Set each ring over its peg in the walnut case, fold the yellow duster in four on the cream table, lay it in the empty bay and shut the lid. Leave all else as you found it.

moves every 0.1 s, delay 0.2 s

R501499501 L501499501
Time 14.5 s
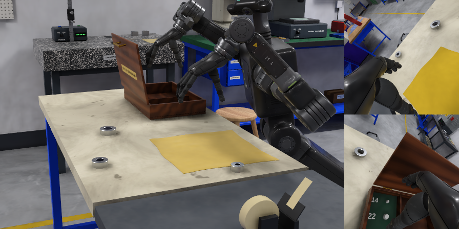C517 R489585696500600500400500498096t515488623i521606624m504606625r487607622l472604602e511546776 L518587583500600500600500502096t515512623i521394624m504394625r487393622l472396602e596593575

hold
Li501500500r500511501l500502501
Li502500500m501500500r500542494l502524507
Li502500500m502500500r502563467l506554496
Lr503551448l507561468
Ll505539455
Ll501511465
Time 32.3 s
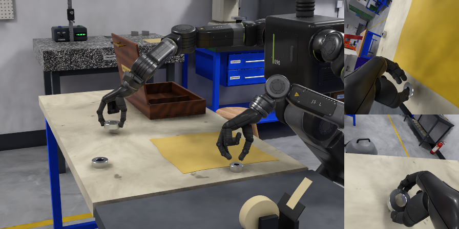C517 R447624643496599485404500529048t515514624i524577625m507578625r490540562l479539556e507562713 L541623566493594466598500480010t516465621i523439623m506439623r490460564l479461558e640599554

R550471514504480498500t503530493r500500497l500501498e500477538 L488492522501507499500t499511505i501497502m501498503r500500503l500500503
R552474514504480498500e502480536 L495496511t499508504i501498502m500499503
R551474517504480498500r500501498l500501498e504481536 L500498504500501500500t499506504i501500502m500500503
R551474521503480499500e506484538 Lt499498501i500503501m500503501
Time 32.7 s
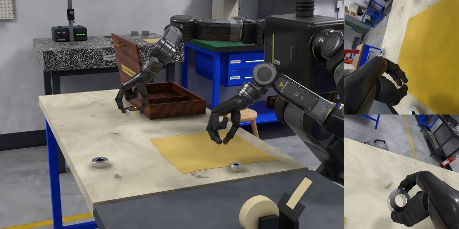C517 R465614649501599489400501504048t515514624i524577625m506578625r490540559l479540553e506554729 L534618578489594468595500467006t516463622i523441624m506441624r491460564l479461557e627603555

R546474527500480500500e509487544 Lt500495500i500505500m500505500
R541475533497480500500r500501499l500501499e514490555 Lt500495500i500506500m500506500
R533478540495481499500 L500499501t500496500i500506500m500505500
R526478546493481499500 Lt500496500i500505500m500504500
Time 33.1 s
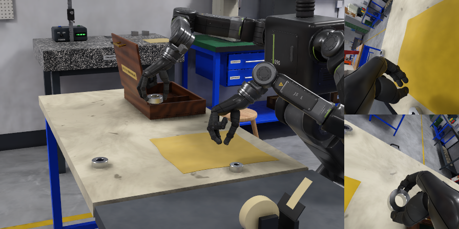C517 R484605657503600493402501478048t515514624i524577625m505578625r490541557l478541552e508548743 L534618579489594468594500467004t515463624i524444626m506444626r490460566l479461560e626603555

R521482552494482498500r499501499 Lt500496500
R515484555495482498500 Lt500493498i499505498m500504498
R510487551497484499500 Lt502483493i497509496m499509495r500500497l500500498
R507492543499486500500 Lt502483493
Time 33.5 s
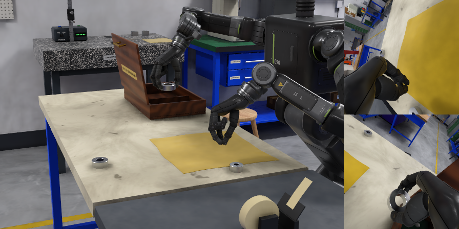C517 R493598675507599486411500455048t515514624i524577625m505578625r490542556l478542551e517548768 L534618579489594468594500467000t515459625i524449626m506449626r490460566l479461560e626603555

R504495529500491500500 Lt501490496i498505498m500505497r500500497l501500497
R502497515 Lt500498500i500502500m501501500r500500497l501499497
Lt500499500i500501500m500501500
Lt500498499m499501500r500500497l500500498
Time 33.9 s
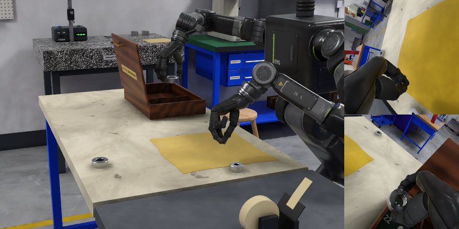C517 R496595690510599486419500442048t515514624i524577625m505578625r490542556l478542551e531552786 L534618579489594467594500467000t515457623i523450625m506450625r490460563l479461557e626603555

Lt500499499r499499499l500500499
Lt500498499m500501499l499500500
Lt500497499i499502499l500500501
R501499500 L501500500m500501499
R501499499 Lt501496499m500502499l501500500
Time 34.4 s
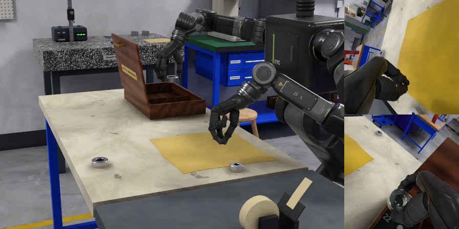C517 R496595690510599486419500441048t515514624i524577625m505578625r490542556l478542551e532552787 L534618579489594467594500467000t515458624i524450626m506450625r490459560l478460555e626603555

L501500499
hold
hold
hold
B500500499
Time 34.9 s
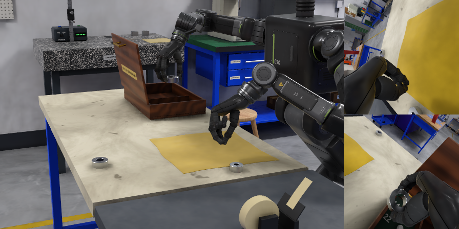C517 R496595690510599486419500441048t515514624i524577625m505578625r490542556l478542551e532552787 L534618579489594467594500467000t515458624i524449626m506450625r490459561l479460555e626603555

Rt501529493m501485496r500501499 B500500492
B500500479
B499500464
B499501450
B499501439
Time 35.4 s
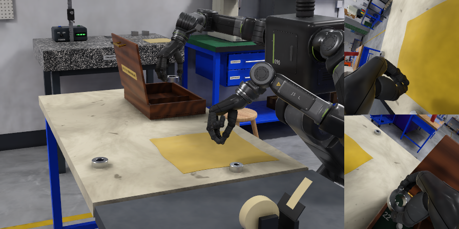C517 R496595693510599486417500444048t514514624i524577625m507578625r490543556l478542551e534552789 L531618581488594468594500465000t515458624i524449626m506450625r490459561l479460555e623603555

B499501431
B499500426
Rt503530493m499485496 B499500423
B499500425
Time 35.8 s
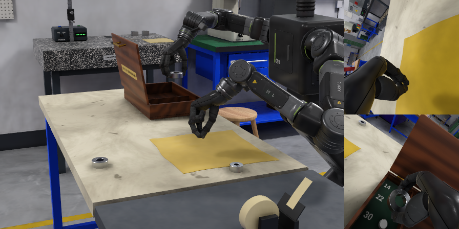C517 R501595712507599485409500458048t514514624i524576625m507578625r490543556l478542551e554552801 L517618595483594470586500450000t515458624i524449626m506450625r490459561l479460555e603603555

B499501431
B499501440
B499500451
Rt504530494 B499500466
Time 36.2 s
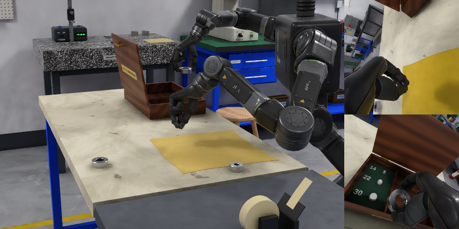C517 R511596735504598483402500478048t514514624i524577625m506578625r490543556l478542551e582552811 L502618618477594474574500433000t515458624i524449626m506450625r490459561l479460555e578603560

B500500481
hold
hold
hold
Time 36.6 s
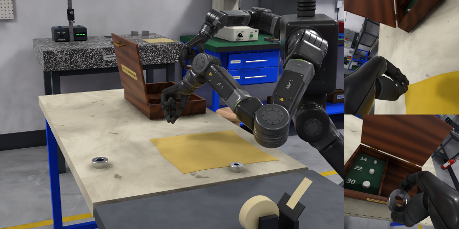C517 R518595746502598483401500489048t515514624i524577625m506577625r490543556l478542551e597552813 L497618630474594477566500425000t515458624i524449626m506450625r490459561l479460555e565603565

hold
hold
R497501492500493500500 L491499489501496499500t500501500i500499500m500498500
R493503485500486500500 L481499477502491497500t500516502i502486502m501483502r500500502l500500502
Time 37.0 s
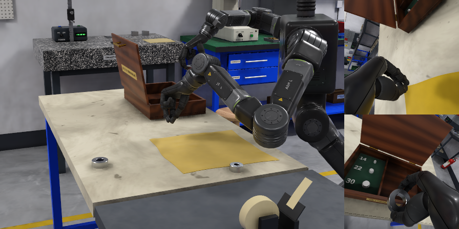C517 R518596746502599483401500489048t515514624i524577625m506577625r490543556l478542551e597552813 L496618630474594477566500425000t515458624i524449626m506450625r490459561l479460555e565603565

R490505479500480500500 L469499464503485495500t500531502i503469502m501464502r500502503l500500503
R489505478500480500500 L464500459504483495500t500535500i500467500m500463500r500502504
R489505478500480500500 L461500455505482495500t500526499i499478499r500501503
R490506478500480500500 L462499454506482495500i498486498l500500501
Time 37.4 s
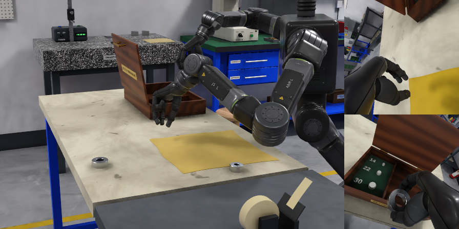C517 R515597740505599484404500471048t515514624i524577625m506577625r490543556l478542551e592552812 L489618621482596477575499434036t515478626i526429628m507425628r490460563l478460557e565601564

R490506478500480500500 L462498454506482495500t500506499r500499501
R490506477499480500500 L462498454507482495500r500499501
R489506477499480500500e472502486 L462498454507483496500l501501501
R489507476499480500500e471503484 L463497454507483497500
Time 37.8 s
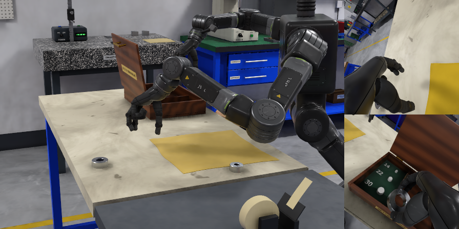C517 R511600732510599486415501447048t515514624i524577625m506577625r490543556l478542551e583553808 L474618604494598482589497454073t515498625i524409626m506409626r490460565l478460559e561599565

R489507475500480501500e471505483 L463497454507483498500
R489507473499480501500e471506481 L463496454507482500500
R490509473500480501500e469509478 L464499454506482501500
R489510474500480501500e469510476 L465499455505482502500
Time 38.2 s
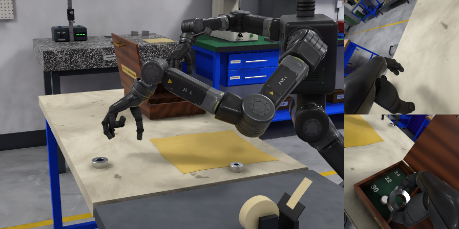C517 R507603723513598488432500426048t515514624i524577625m506577625r490543556l478542551e572554803 L460618587502600491597496474074t515498624i524409626m506409625r490460566l479461559e555596568

R492513479500481501500e474513478 L471504463504486502500
R494513485499483501500e479512481 L478506472503489503500
R498509493499488500500 L488505485
L496502495
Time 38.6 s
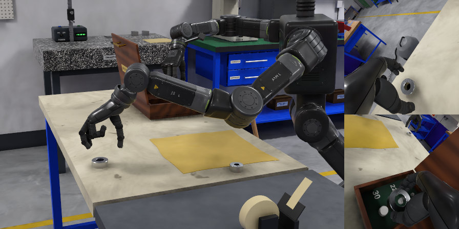C517 R503608713515598492454500411048t515514624i524577625m506577625r490543556l478542551e561558794 L448619571502600500600498495074t515498624i524409626m506409625r490460566l479461559e547591572

hold
R502498501
hold
hold
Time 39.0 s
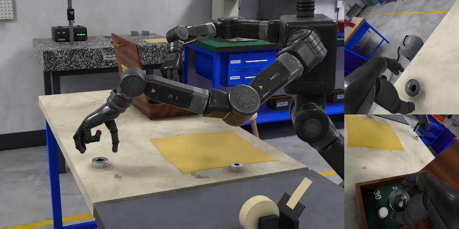C517 R502610712516598493461499408048t515514624i524577625m506577625r490543556l478542551e558561792 L445620568500600500600500498074t515498624i524409626m506409625r490460566l479461559e545590574

hold
R501499502 L501497502
Rt501530493
R501498502501500500500
hold
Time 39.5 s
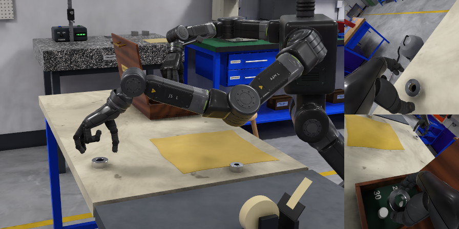C517 R502610712516598493461500408048t515514624i524577625m506577625r490543556l478542551e558561792 L445620568500600500600500498074t515498624i524409626m506409625r490460566l479461559e545590574

hold
hold
R506506503 L502506503t500494500i500503500m500505500
R510513506 L502514504
R513519508 L502519504i500504500m500505500
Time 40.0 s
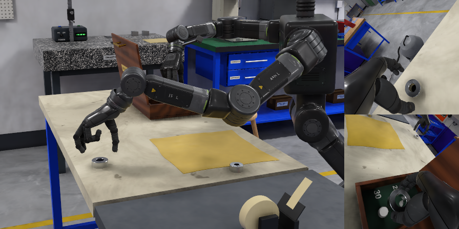C517 R502610712516598494461501408048t514514624i524576625m506577625r490543556l478542551e558560791 L445620568500600500600500498074t515498624i524409626m506409625r490460566l479461559e545590574

R512519508 L502517502t500495500i500504500m500505500
R510518506 L502516501t500495500i500504500m500505500
R507517505 L502514501t500495500i500504500m500505500
R505514503 L501509501t500496500i500504500m500505500
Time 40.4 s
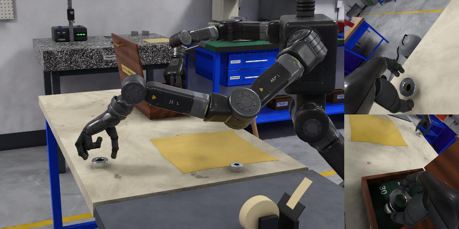C517 R506617714516598493461500408048t514514624i524576625m506577625r490543556l478542551e561563794 L446626569500600500600500498063t515492624i524413626m506415626r490460566l479461559e546593574

R503512501 Lt500496500i500504500m500505500
R502510501 L501499501t500496500i500505500m500505500
R501509501t503530494 Lt500496500i500505500m500505500
R501509501e500503499 Lt500496500i500505500m500505500
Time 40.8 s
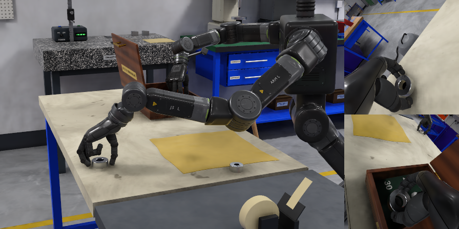C517 R508623716516598493461500408048t514514624i524576625m506577625r490543556l478542551e563567795 L446631569500600500600500498052t515487624i524418626m506421626r490460566l479461559e546595575

R501509500e500503499 Lt500496500i500506500m500505500
Re499501499 Lt500496500i500506500m500500499
Lt500501500i500506500
R501500501 Lt500494499i499503499m500504499
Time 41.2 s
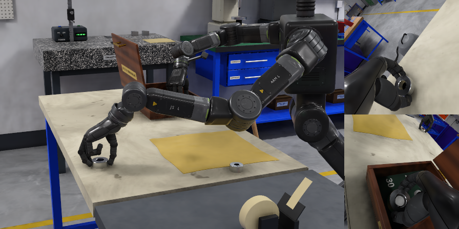C517 R508627716516598493461500408048t515514624i524576625m506577625r490543556l478542551e563568795 L446631569500600500600500498042t515483624i524424626m506426626r490460566l479461559e546594575

Lt501483497i499508498m500510498r500500497l500500498
Lt502472493i498513497m500514496
Rt501516498i499493499m500492498 L504493506t503471492i499514497m500514496r500500497l501500497
R501500501500502500500t499500500i500499500m500499500 L509483516500502500500t503470492i498515497m500514496r500500497
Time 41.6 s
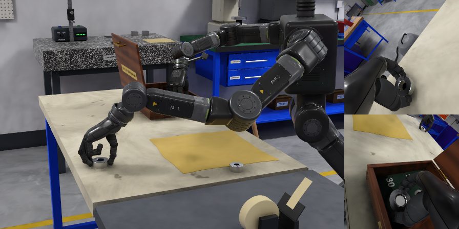C517 R508628715516598494461500408048t515513624i524576625m506577625r490543556l478542551e562568795 L446631569500600500600500498040t515482624i524427625m506427625r490460565l479461559e546595575

R501499501t500499500i500501500m500501500 L515475530501503500500t503471492l501499497
R501499501499503500500t500499500i500502500m500502500 L521474542501505500500m499515495r500500497
R501494502t500499500i500502500m500503500 L526478550501506499500r500500497l500500498
R501485501t500498500i500503500m500503500 L528482554501507499500l500500498
